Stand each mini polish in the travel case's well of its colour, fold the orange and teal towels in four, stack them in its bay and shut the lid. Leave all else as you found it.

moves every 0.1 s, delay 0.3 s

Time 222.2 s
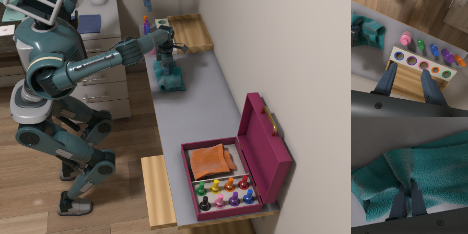C545 R491776599500600500517500401008e460698534 L470720651514599502468502595044e403682693

R500485500
R500488500
R500492500
hold
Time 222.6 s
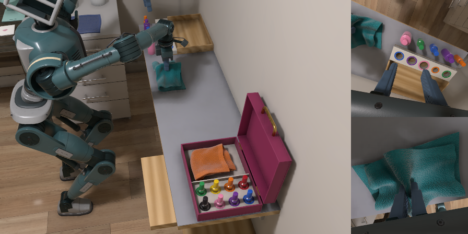C545 R491767599500600500517500401008e459694533 L470720651514599502468502595044e403682693

hold
hold
R500497500
R500493500
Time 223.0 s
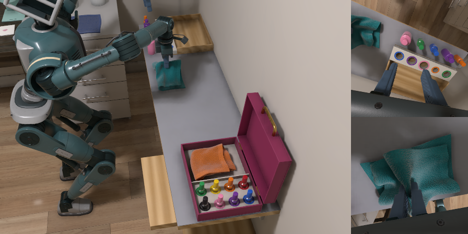C545 R490765599500600500517500401008e458693533 L470720651514599502468502595044e403682693

R500487500
R500482500
R500478500
R500475500
R499474500
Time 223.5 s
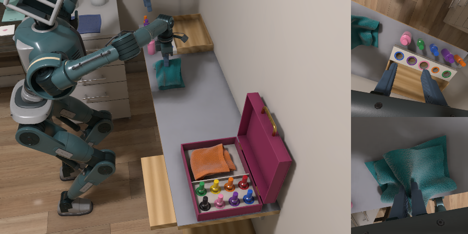C545 R491762599500600500517500401008e458691533 L470720651514599502468502595044e403682693

R498474500
R496474500
R495474499
R494477499
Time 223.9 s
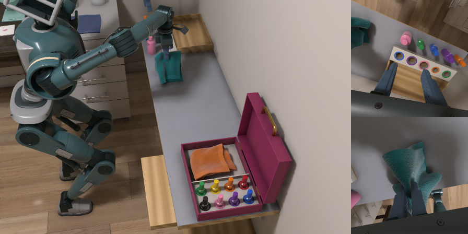C545 R491752599500600500517500401008e456687532 L470720651514599502468502595044e403682693

R494482499
R495487499
R497492499
R499496500
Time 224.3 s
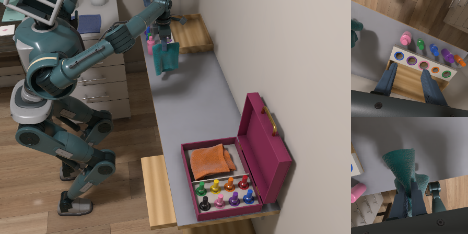C545 R489740598500600500517500401008e453683532 L470720651514599502468502595044e403682693

hold
hold
hold
hold
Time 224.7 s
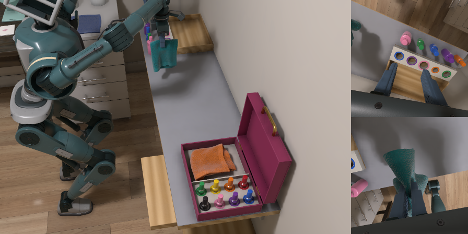C545 R487736598500600500517500401008e452681531 L470720651514599502468502595044e403682693

hold
hold
hold
hold
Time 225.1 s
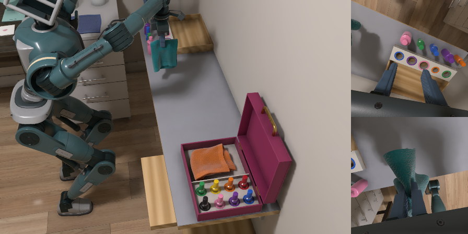C545 R487736598500600500517500401008e452681532 L470720651514599502468502595044e403682693

hold
hold
hold
hold
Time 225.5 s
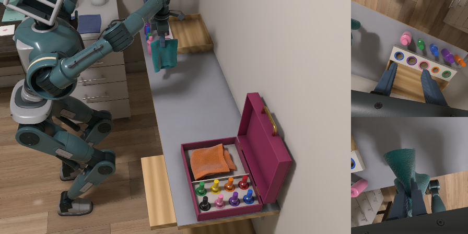C545 R487736598500600500517500401008e452681532 L470720651514599502468502595044e403682693

hold
hold
B500499500
B500496500
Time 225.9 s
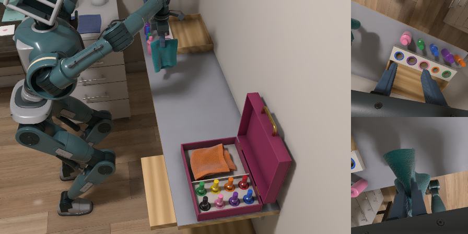C545 R487736598500600500517500401008e452681532 L470720651514599502468502595044e403682693

B501492500
B501487500
B502483500
B502480500
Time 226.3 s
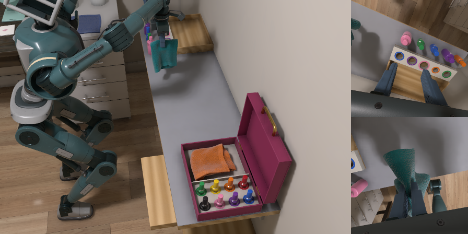C545 R487736598500600500517500401008e452681531 L470720651514599502468502595044e403682693

B502477499
B503474499
B503471500
B503468500
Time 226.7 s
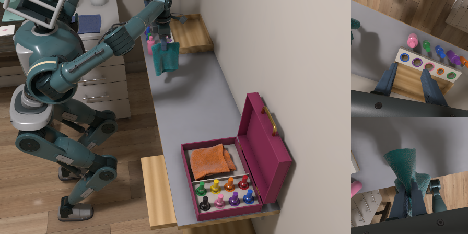C545 R489736591500600500517500401008e454681524 L472720644514599502468502595044e405682686

B503466499
B504465499
B504464500
B504463500
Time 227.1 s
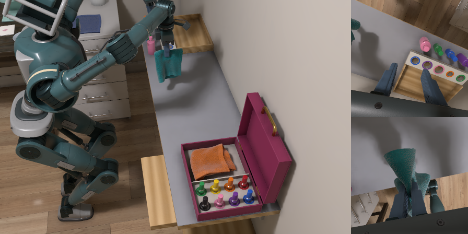C545 R492736579500600500517500401008e457681512 L475720632514599502468502595044e409682674

B503462499
B503462499
B504462500
B504464500
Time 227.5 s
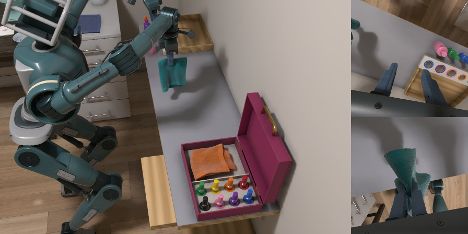C545 R496736565500600500516500401008e462681496 L479720618514599502468502595044e413682658

R500500500 B504466499
B503468499
L500500500 B503469500
B503472500
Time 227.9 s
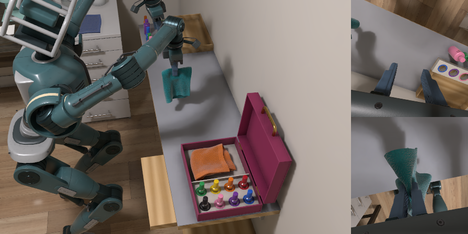C545 R501736547500600500516500401008e466681480 L484720600514599502469502595044e417682642

B502475500
B502478500
B502482500
B501486499
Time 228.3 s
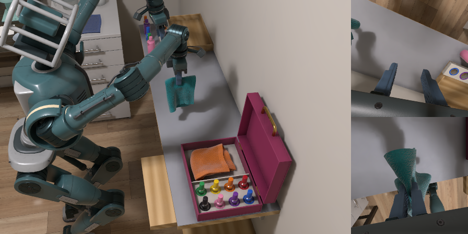C545 R504736534500600500516500401008e469681467 L487720588514599502469502595044e421682629

B501490499
B501493500
hold
hold
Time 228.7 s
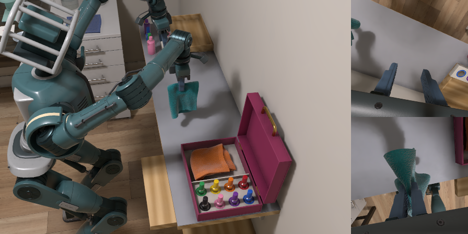C545 R507736525500600500516500401008e471681458 L490720578514599502469502595044e423682621

hold
hold
hold
hold
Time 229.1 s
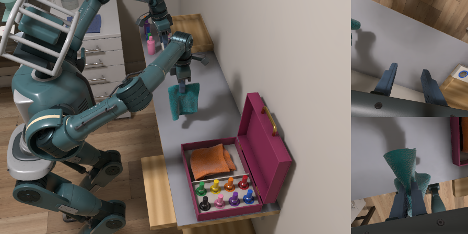C545 R507736523500600500516500401008e472681457 L490720576514599502469502595044e424682619

hold
R498500497500498500500
R496500494500496500500
R494499489500493500500
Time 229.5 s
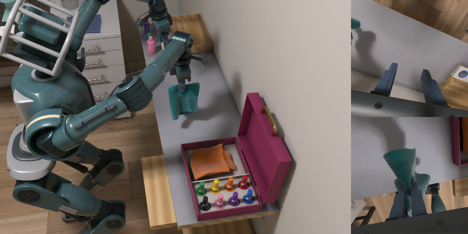C545 R507736523500600500516500401008e472681457 L490720576514599502469502595044e424682619

R492500486500489500500
R489500482500486500500
R487500479500485500500
R487499477500484500500
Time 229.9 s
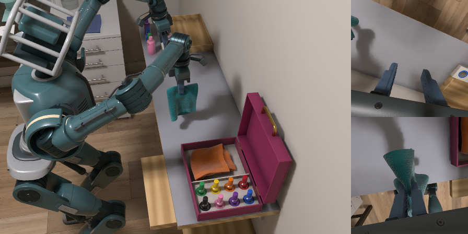C545 R506736521500600500520500402008e472680453 L490720576514599502469502595044e424682619

R487499478499484500500
R487500478499484500500
R488500478499484500500
R489500478500484500500
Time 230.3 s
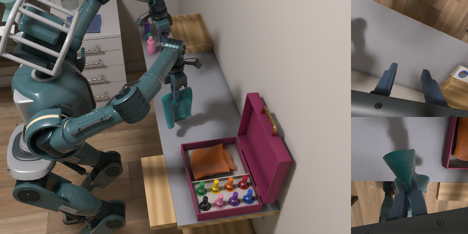C545 R500736512500600501543501410008e471680442 L490720576514599502469502595044e424682619

R490500478500484500500
R491501476499484500500
R493500475499484500500
R494500476500484501500e492504476
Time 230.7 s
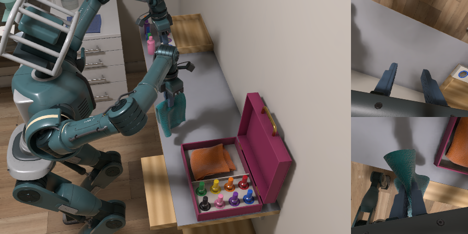C545 R495736502500600500563500422008e469680431 L490720576514599502469502595044e424682619

R494500476500484501500
R495500475499484500500
R497501475499484500500
R498501476500484500500
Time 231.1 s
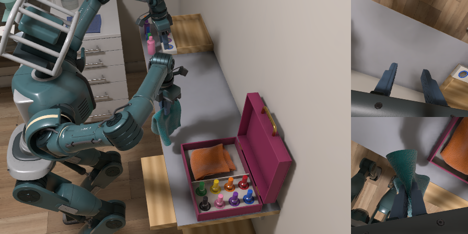C545 R492736493500600500578500438008e466683421 L490720576514599502469502595044e424682619

R498501477500484500500
R499500477500484500500
R500500476499484500500
R501501476499484500500
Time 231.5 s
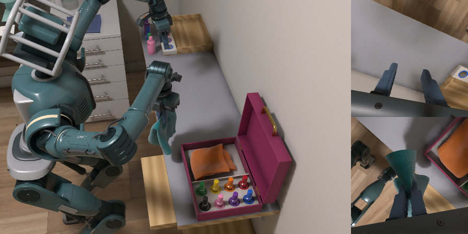C545 R490736481500600500592500461008e463686411 L490720576514599502469502595044e424682619

R502501476500484500500
R503501477500484500500
R504501478500484500500e490507486
R504501480500485500500
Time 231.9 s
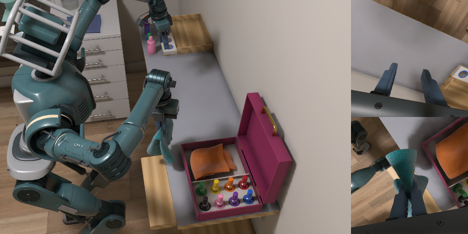C545 R490736470500600500599500484008e459691403 L490720576514599502469502595044e424682619

R503500483499488500500
R502500488499491500500
R501500493500494500500
R501500496500497500500
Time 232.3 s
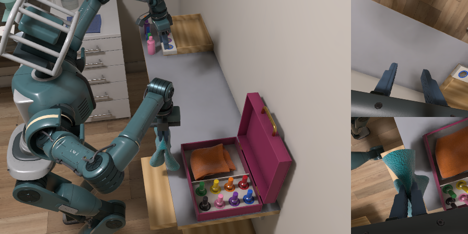C545 R491737461500600501600500507008e455695396 L490720576514599502469502595044e424682619

hold
hold
hold
hold
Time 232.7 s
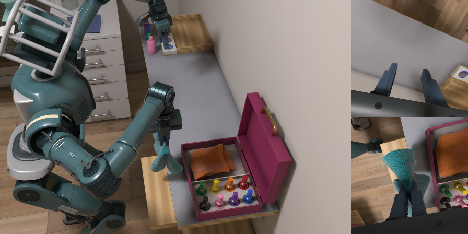C545 R492737457500600500599500516008e454697394 L490720576514599502469502595044e424682619

hold
hold
hold
hold
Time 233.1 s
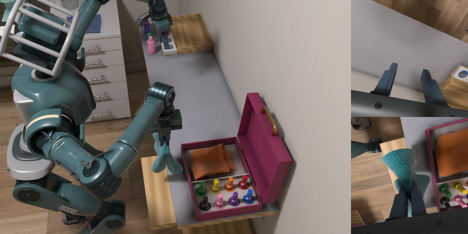C545 R492737457500600500599500517008e454697394 L490720576514599502469502595044e424682619

hold
hold
hold
R500503500
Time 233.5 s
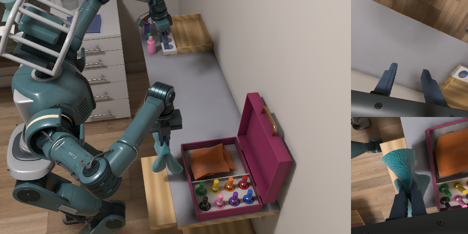C545 R492737457500600500599500517008e454697394 L490720576514599502469502595044e424682619

R501506500
R502511500
R502514501
R504518501
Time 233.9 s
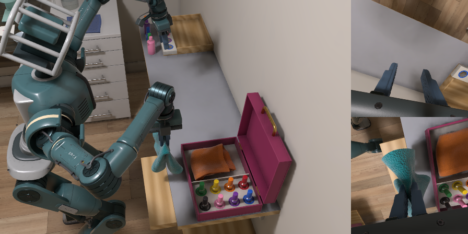C545 R492737457500600500599500517008e454697394 L490720576514599502469502595044e424682619

R507520501
R510519501
R512517502
R515515503
